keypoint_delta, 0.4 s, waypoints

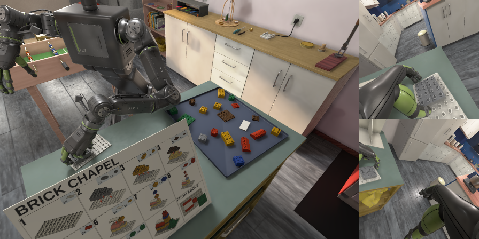R -595 400 626, 0 100 0, -22 0 -98, 96, tips 15 -12 123, 21 106 124, 4 106 125, -13 107 122, -28 104 102. L -369 589 436, -17 98 10, 63 3 78, 68, tips 15 -5 125, 24 -88 126, 6 -87 126, -10 -43 56, -22 -42 51. Base. Camera 626, 1 69 73, 100 -1 0

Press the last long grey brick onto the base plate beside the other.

R500500501500500499500499499 L496482496481509479477484474t500501500i500499500m500499500r500502508l501502507
